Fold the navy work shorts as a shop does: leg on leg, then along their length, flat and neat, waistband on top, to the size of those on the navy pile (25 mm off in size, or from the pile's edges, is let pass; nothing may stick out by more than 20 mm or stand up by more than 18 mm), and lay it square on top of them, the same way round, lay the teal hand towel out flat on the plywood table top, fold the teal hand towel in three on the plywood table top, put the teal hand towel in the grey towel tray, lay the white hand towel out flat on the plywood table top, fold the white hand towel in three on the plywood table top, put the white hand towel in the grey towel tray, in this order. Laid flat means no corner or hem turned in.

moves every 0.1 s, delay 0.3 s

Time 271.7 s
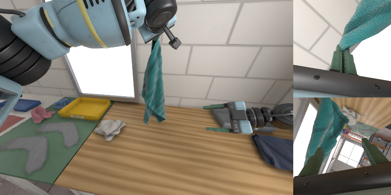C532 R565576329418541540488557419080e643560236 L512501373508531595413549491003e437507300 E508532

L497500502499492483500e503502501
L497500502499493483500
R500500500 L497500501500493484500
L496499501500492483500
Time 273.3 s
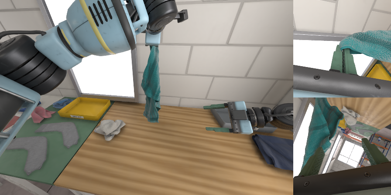C532 R565576328418541540488557419080e643560236 L507500376497527596494596472003e440514304 E508532

L500500500500498496500e501498499
L499500501500496489500
L498500502501494485500
L497502503501493483500
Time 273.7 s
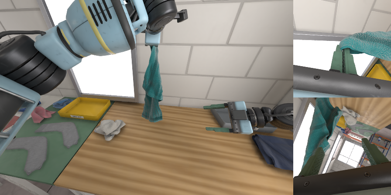C532 R565576328418541540488557419080e643560236 L507500376497528596495596472003e440515304 E508532

L496500502502493483500
L496499502502493483500
L497500501501493483500
L497500501501493483500
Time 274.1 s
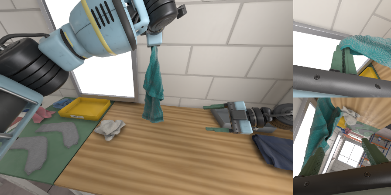C532 R565576329418541540488557419080e643560236 L506501377495528596515595473003e441516305 E508532

L497500501502493483500
L497500501502493483500e502502501
L497500501502493483500
L497499500503494483500
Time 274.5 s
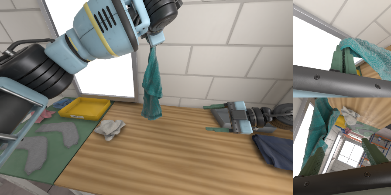C532 R565576329418541540488557419080e643560236 L505501378492528596541588478003e442518306 E508532

L497499500503494483500
L496500501503494483500
L497500501503493483500
L497500500503493483500
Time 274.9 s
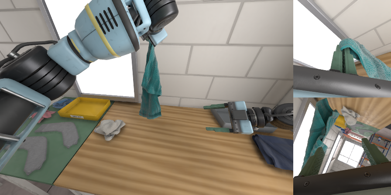C532 R565575328418541540488557419080e643560236 L503500377489527596564576486003e443520306 E508532

L498500500503494483500
L498499500503494483500
L497500500503494483500
L497500500504493483500
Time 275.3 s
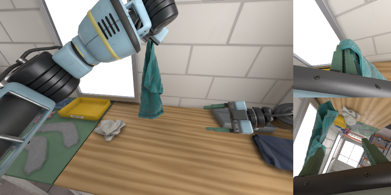C532 R565575328418541540488557419080e643560236 L502501378487526596580560495003e444523307 E508532

L497500501503493484500e502503500
L497499500503494483500
L497500500503494483500
L497502501503494483500
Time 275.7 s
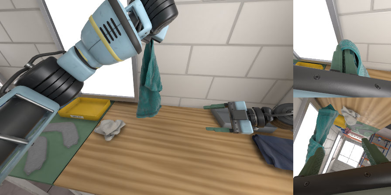C532 R565575328418541540488557419080e643560236 L501501378484525595593536506003e445525308 E508532

L498499500503494485500
L499499500502495489500
L499500500501497493500
L499500500501499497500
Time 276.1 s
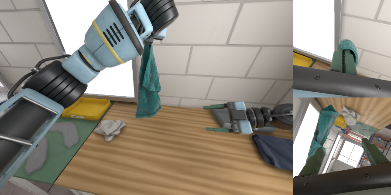C532 R565576329418541540488557419080e643560236 L499501378482526595598511516003e446528308 E508532

hold
hold
hold
hold
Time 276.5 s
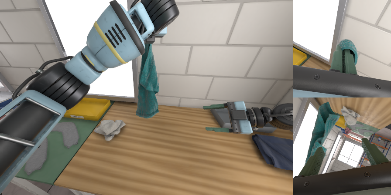C532 R565576329418541540488557419080e643560236 L499501379480526595598500521003e448529309 E508532

L500499500
hold
L500499499
hold
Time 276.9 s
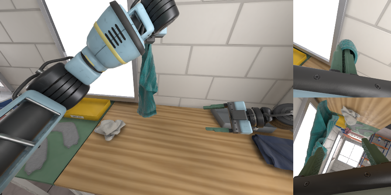C532 R565576329418541540488557419080e643560236 L499501379480526595598500521003e448529309 E508532

hold
hold
hold
hold
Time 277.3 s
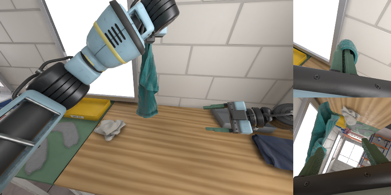C532 R565576329418541540488557419080e643560236 L499501378480526595598500521003e448528309 E508532

hold
hold
hold
hold
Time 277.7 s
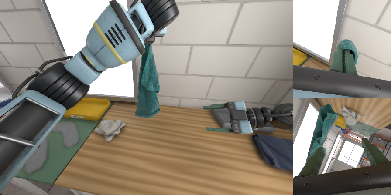C532 R565576329418541540488557419080e643560236 L499501378480526595598500521003e448528309 E508532

hold
hold
hold
hold
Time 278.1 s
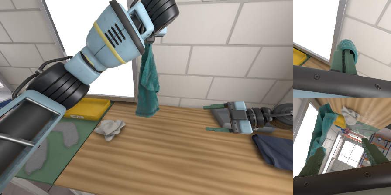C532 R565576329418541540488557419080e643560236 L499501378480526595598500521003e448528309 E508532

hold
hold
hold
hold
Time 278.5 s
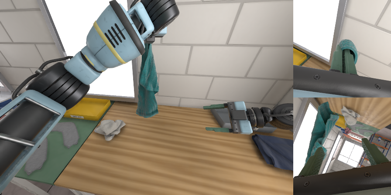C532 R565576329418541540488557419080e643560236 L499501378480526595598500521003e448528309 E508532

hold
hold
hold
hold
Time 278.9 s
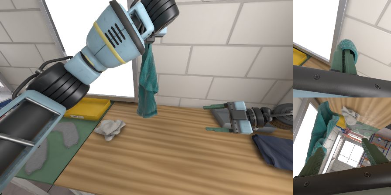C532 R565576329418541540488557419080e643560236 L499501378480526595598500521003e448528309 E508532

hold
hold
hold
hold
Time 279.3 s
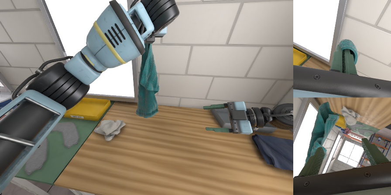C532 R565576329418541540488557419080e643560236 L499501378480526595598500521003e448528309 E508532

hold
hold
hold
hold
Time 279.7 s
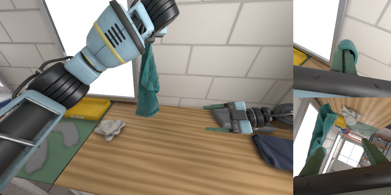C532 R565576329418541540488557419080e643560236 L499501378480526595598500521003e448528309 E508532

hold
hold
hold
hold
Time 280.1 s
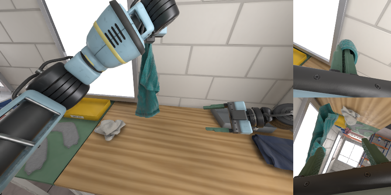C532 R565576329418541540488557419080e643560236 L499501378480526595598500521003e448528309 E508532

hold
hold
hold
hold
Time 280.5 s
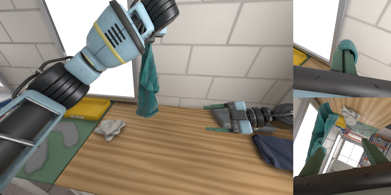C532 R565576329418541540488557419080e643560236 L499501378480526595598500521003e448528309 E508532

hold
hold
hold
hold
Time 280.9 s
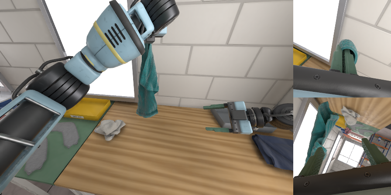C532 R565576329418541540488557419080e643560236 L499501378480526595598500521003e448528309 E508532

hold
hold
hold
hold
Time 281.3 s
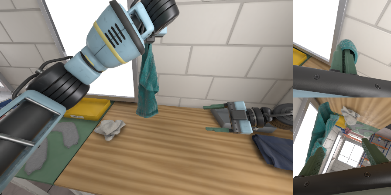C532 R565576329418541540488557419080e643560236 L499501378480526595598500521003e448528309 E508532

hold
hold
hold
hold
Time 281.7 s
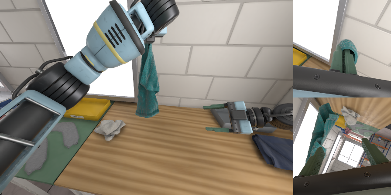C532 R565576329418541540488557419080e643560236 L499501378480526595598500521003e448528309 E508532

hold
hold
hold
hold
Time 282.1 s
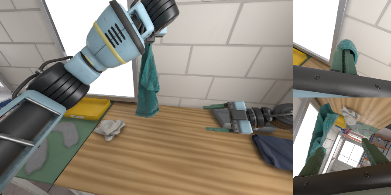C532 R565576329418541540488557419080e643560236 L499501378480526595598500521003e448528309 E508532

hold
hold
hold
hold
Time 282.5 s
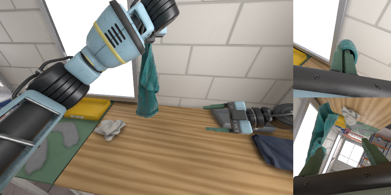C532 R565576329418541540488557419080e643560236 L499501378480526595598500521003e448528309 E508532

hold
hold
hold
L500500499498499497500
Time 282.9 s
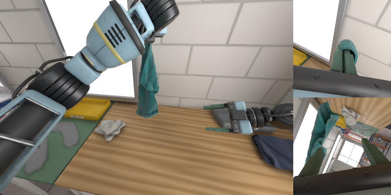C532 R565576329418541540488557419080e643560236 L499501378480526595598500521003e448528309 E508532

L500501497496499493500
L500501494495498490500
L499502493493497488500
L500502493493497487500
L500502493493496487500
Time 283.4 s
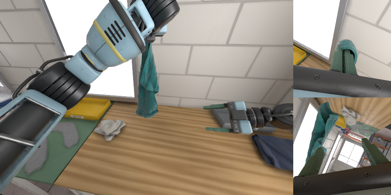C532 R565576329418541540488557419080e643560236 L499501378481529594598496521003e448528308 E508532

L500503493492496487500e503495497
L500502493492497487500e503494498
L500501493493497487500
L500504494492497487500
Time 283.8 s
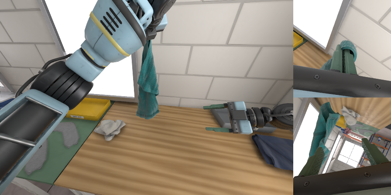C532 R565576329418541540488557419080e643560236 L499502375483540590595483526003e451528308 E508532

L501499493493497487500
L501502493493497488500
L501502492493497487500
L500501493492496487500
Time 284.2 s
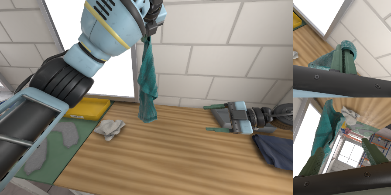C532 R565575328418541540488557419080e643560236 L499503372488555583588467534003e453525307 E508532

L500502493491494489500
L500502493491493490500e503490496
L501502492491492491500e498483495
L499501493491491492500e494480493
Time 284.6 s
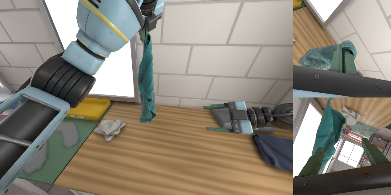C532 R565576328418541540488557419080e643560236 L499503369496566575579456543003e455525306 E508532

L499503493491491492500e495482494
Re500497499 L499499492491491492500e497481492
L499505493490491492500e499486494
L500504493490491492500e499487493
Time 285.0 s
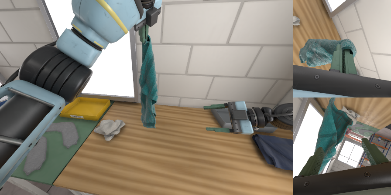C532 R565576328418541540488557418080e643560236 L499505365497576565567453558003e455519304 E508532

L501501492491492492500e500485493
L500502492490492492500e501488493
L500501492490491491500e503489494
L501502493491491492500e504491495
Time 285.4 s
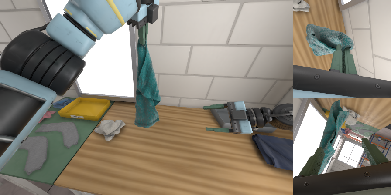C532 R565576329418541540488557419080e643560236 L499506362499584554553455572003e454513301 E508532

L501503495493493494500e503494497
L501501496495495496500e501494496
L500500498497498498500e500497497
L500499499
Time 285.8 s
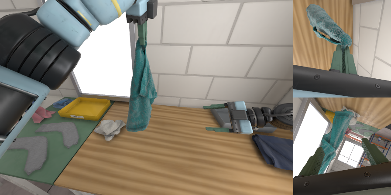C532 R565576329418541540488557419080e643560236 L499507359503591541538461584003e454508299 E508532

hold
hold
hold
hold
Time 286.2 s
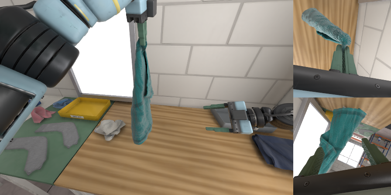C532 R565576329418541540488557419080e643560236 L500507358505593537533463587003e455507298 E508532

hold
hold
hold
hold
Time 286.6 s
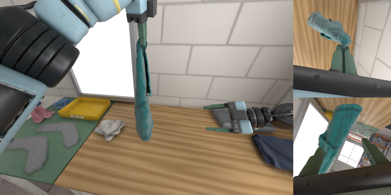C532 R565576329418541540488557419080e643560236 L500507358505593537534463587003e455507298 E508532

hold
hold
hold
hold
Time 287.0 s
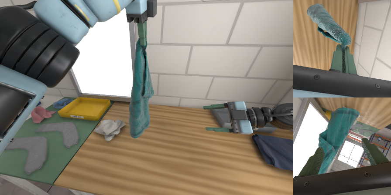C532 R565576329418541540488557419080e643560236 L500507358505593537534463587003e455507298 E508532

hold
hold
hold
hold
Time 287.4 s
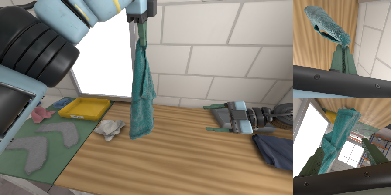C532 R565576329418541540488557419080e643560236 L500507358505593537534463587003e455507298 E508532

hold
hold
hold
hold
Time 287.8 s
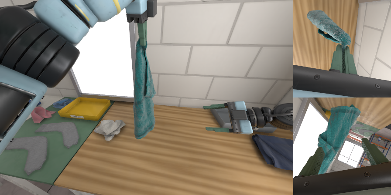C532 R565576329418541540488557419080e643560236 L500507358505593537534463587003e455507298 E508532

hold
hold
hold
hold
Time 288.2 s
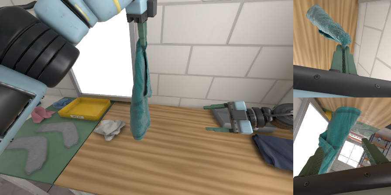C532 R565576329418541540488557419080e643560236 L500507358505593537534463587003e455507298 E508532

hold
hold
hold
hold
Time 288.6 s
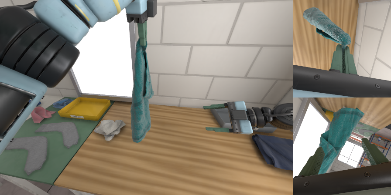C532 R565576329418541540488557419080e643560236 L500507358505593537534463587003e455507298 E508532

hold
hold
hold
hold
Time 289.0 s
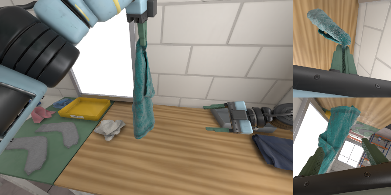C532 R565576329418541540488557419080e643560236 L500507358505593537534463587003e455507298 E508532

hold
hold
hold
hold
